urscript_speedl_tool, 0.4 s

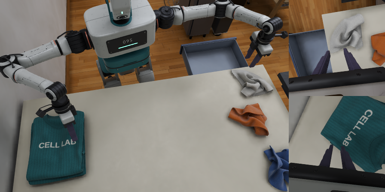R -348 921 268, 3 90 -43, -55 38 75, 28. L 569 919 687, 7 100 1, 16 0 -99, 50. Base. Camera 1871, -2 89 46, 100 2 0

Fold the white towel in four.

speedl(in_tool([0.000, 0.000, 0.000, 0.00, 0.00, 0.00]), a=5) # right
rq_move(198) # right
speedl(in_tool([-0.011, -0.016, 0.001, 0.00, -0.01, -0.22]), a=5) # left
rq_move(156) # left
set_base([0.000, 0.000, 0.000])
